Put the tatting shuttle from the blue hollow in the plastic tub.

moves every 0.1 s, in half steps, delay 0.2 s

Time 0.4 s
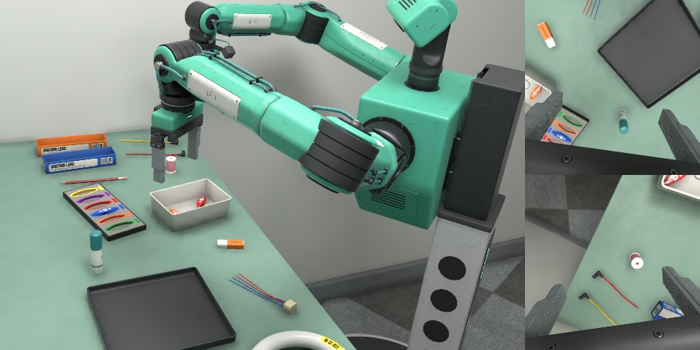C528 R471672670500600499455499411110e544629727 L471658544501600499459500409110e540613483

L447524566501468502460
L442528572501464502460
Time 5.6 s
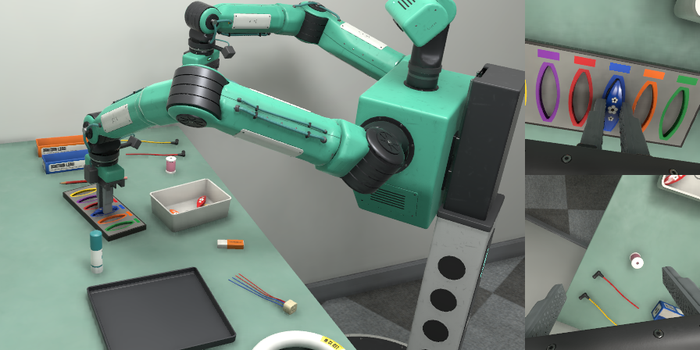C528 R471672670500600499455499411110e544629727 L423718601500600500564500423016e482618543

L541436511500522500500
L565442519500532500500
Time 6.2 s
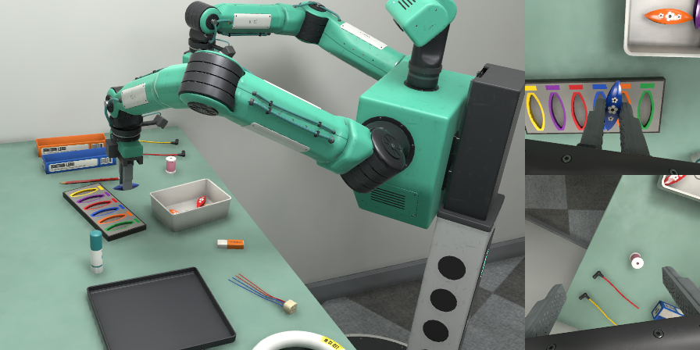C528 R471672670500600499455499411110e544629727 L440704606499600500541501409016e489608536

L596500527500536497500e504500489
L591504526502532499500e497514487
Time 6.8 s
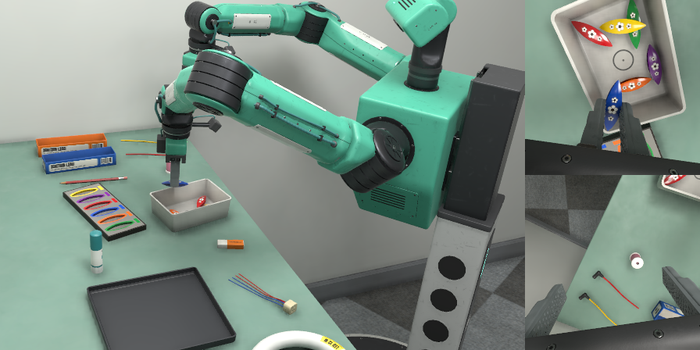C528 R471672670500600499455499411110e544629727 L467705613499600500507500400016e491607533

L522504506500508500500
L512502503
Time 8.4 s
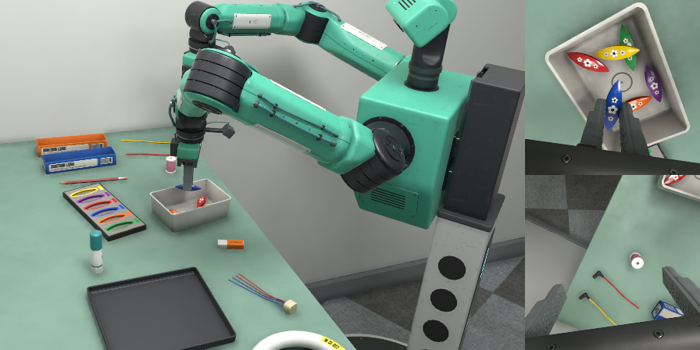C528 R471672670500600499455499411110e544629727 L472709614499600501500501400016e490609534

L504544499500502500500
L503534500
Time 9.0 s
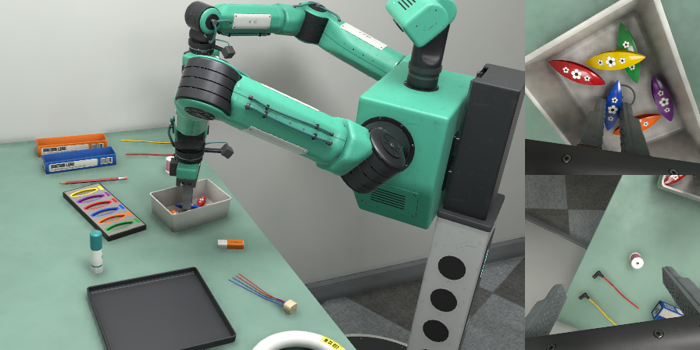C528 R471672670500600499455499411110e544629727 L472721614500600500498500400016e486613538

hold
hold
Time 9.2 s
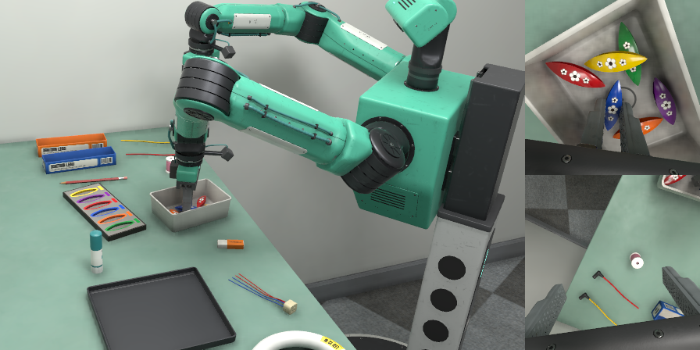C528 R471672670500600499455499411110e544629727 L472722614500600500498500400016e486613538

L503498500500500500510
L503498500500500500508
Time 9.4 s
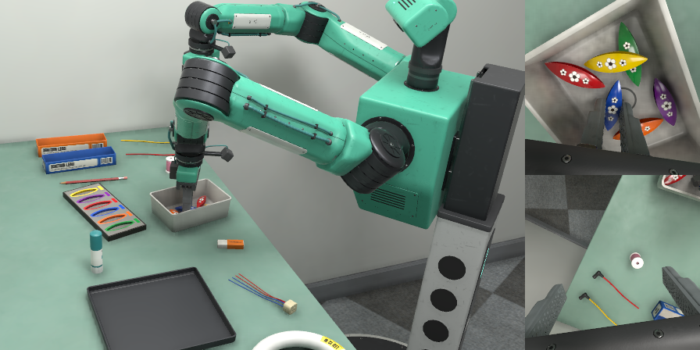C528 R471672670500600499455499411110e544629727 L472722614500600500498500400016e486613538

hold
hold
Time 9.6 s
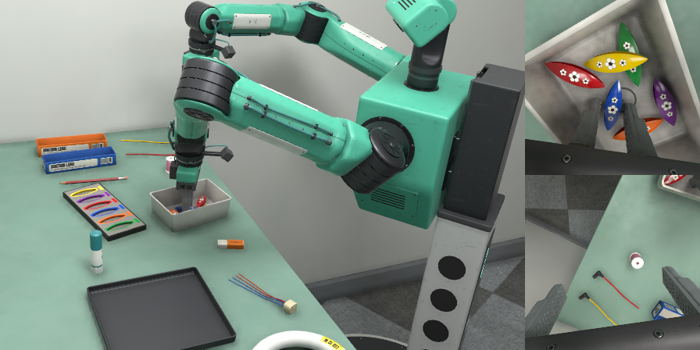C528 R471672670500600499455499411110e544629727 L472722614500600501498501400025e486613538

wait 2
L503488500
L503474500
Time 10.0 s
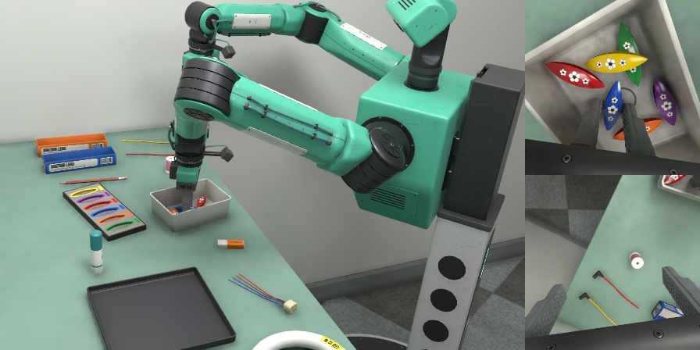C528 R471672670500600499455499411110e544629727 L472722614500600501498501400024e486613538

L503452500
L503432500
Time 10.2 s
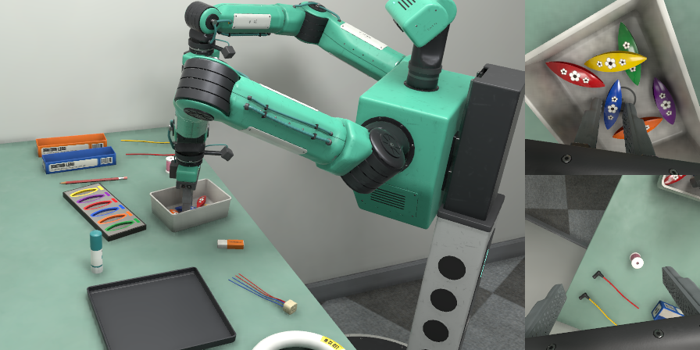C528 R471672670500600499455499411110e544629727 L472720613500600501498501400024e487612537

L504410502
L507396500
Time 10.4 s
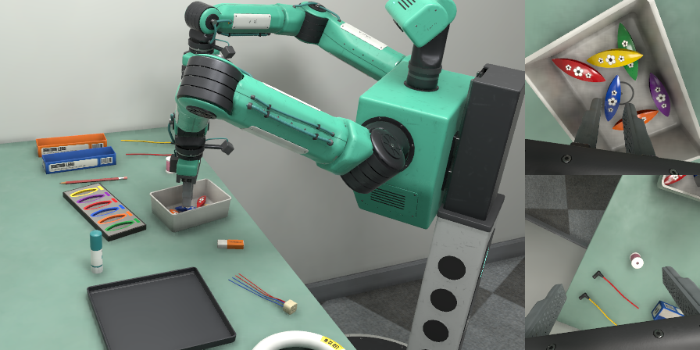C528 R471672670500600499455499411110e544629727 L472714613500600501499501400024e489610535

L518404494e528476468
L527422489
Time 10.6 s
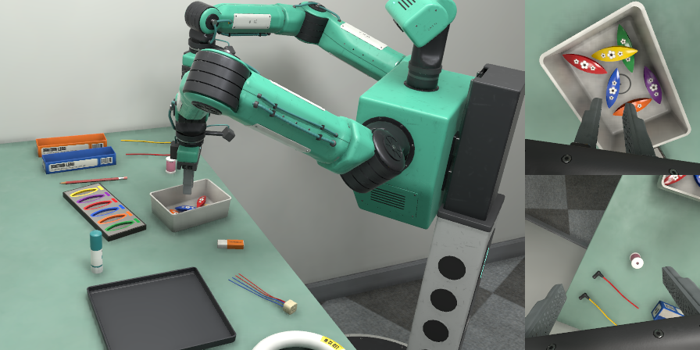C528 R471672670500600499455499411110e544629727 L472703613500600501498501400024e493606532

L529448488
L522470493
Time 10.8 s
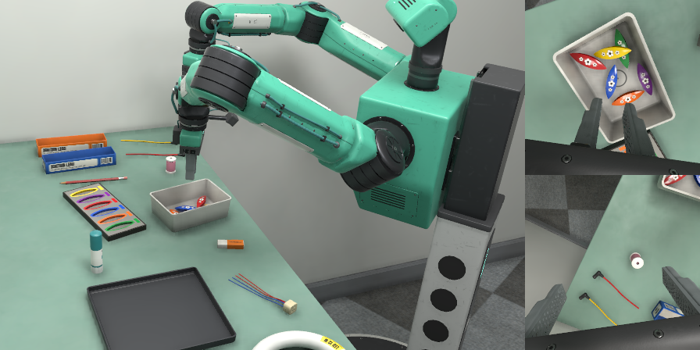C528 R471672670500600499455499411110e544628727 L475695612500600501498501400024e496604528

L515488496
hold
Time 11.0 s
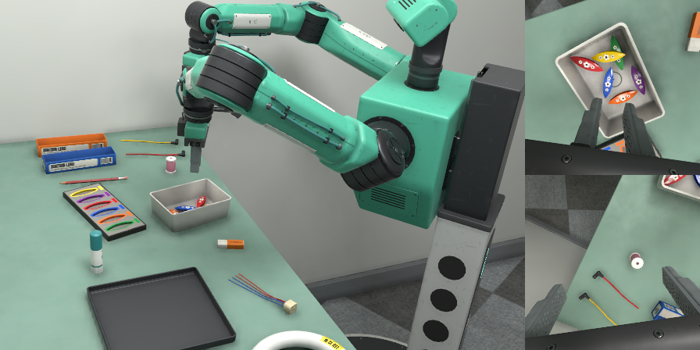C528 R471672670500600499455499411110e544629727 L477692611500600501498501400024e498603526

L503498500
hold
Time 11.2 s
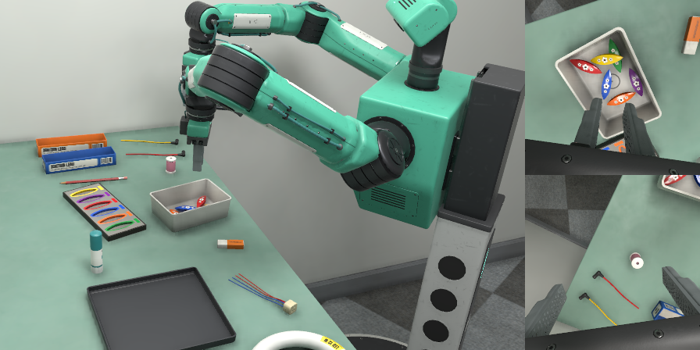C528 R471672670500600499455499411110e544629727 L477691611500600500498500400024e498602526

hold
hold
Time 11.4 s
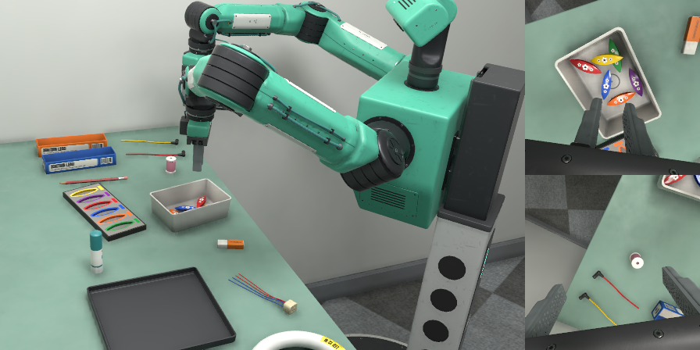C528 R471672670500600499455499411110e544629727 L477691611500600500498500400024e498602526

hold
hold
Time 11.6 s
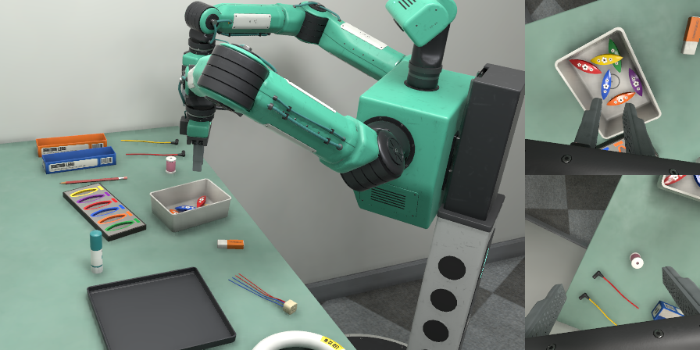C528 R471672670500600499455499411110e544629727 L477691611500600500498500400024e498602526

hold
hold
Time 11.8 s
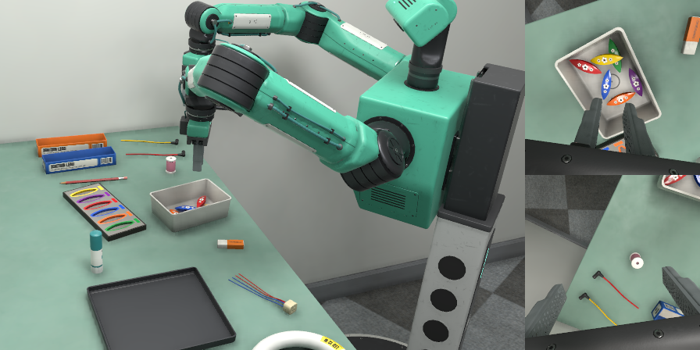C528 R471672670500600499455499411110e544629727 L477691611500600500498500400024e498602526

done
